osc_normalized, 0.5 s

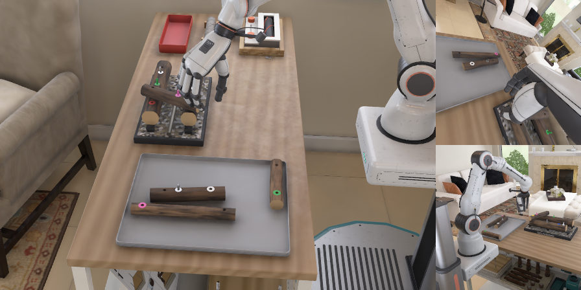R 638 -8 185, -5 -5 -100, 76 65 -7, 44, tips 22 34 177, 30 99 178, 6 100 178, -18 101 173, -39 103 155. Base. Camera 516 1390 1072, 5 -80 -60, -100 -8 2

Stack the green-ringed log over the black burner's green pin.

[-0.563, 0.468, 0.004, -0.046, 0.086, -0.515, 0.35, 0.000, 0.000, 0.000, 0.000, 0.000, 0.000, 0.000, 0.000, 0.000, 0.000, 0.000, 0.000, 0.000, 0.000, 0.000, 0.000, 0.000, 0.000]
